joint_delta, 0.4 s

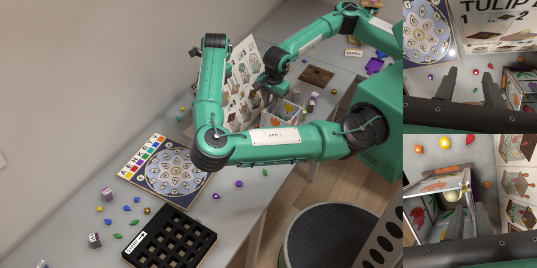R joints 95 -6 -91 91 -85 88 -9, 441 182 156, -1 -1 -100, 96 29 -1, 19. L joints 117 70 -102 111 -77 99 45, 503 396 262, -1 1 -100, 7 -100 -1, 40. Torso joints 586. Base. Camera -318 1025 1176, 56 -39 -73, -58 -82 -1

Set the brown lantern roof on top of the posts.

R506500506499506506500500 B500500500
